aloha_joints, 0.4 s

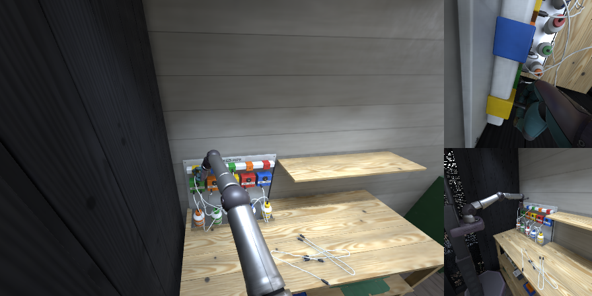R joints -8 75 0 20 28 68 115, 825 228 402, 40 85 -35, -11 -33 -94, 0, tips 14 39 103, 18 60 106, 6 45 63, -10 42 56, -22 41 51. Torso joints 917. Base. Camera 31 143 1011, 87 -11 -47, -13 -99 0
[-0.138, 1.302, 0.005, 0.343, 0.489, 1.179, 2.006, 0.00, 0.014, 0.039, 0.103, 0.018, 0.060, 0.106, 0.006, 0.045, 0.063, -0.010, 0.042, 0.056, -0.022, 0.041, 0.051, 0.917, 0.000, 0.000, 0.000]

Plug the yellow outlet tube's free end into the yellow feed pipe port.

[-0.130, 1.231, 0.028, 0.499, 0.503, 1.048, 1.903, 0.00, 0.020, 0.053, 0.095, 0.022, 0.043, 0.097, 0.006, 0.045, 0.063, -0.010, 0.043, 0.056, -0.021, 0.041, 0.051, 0.917, 0.000, 0.000, 0.000]
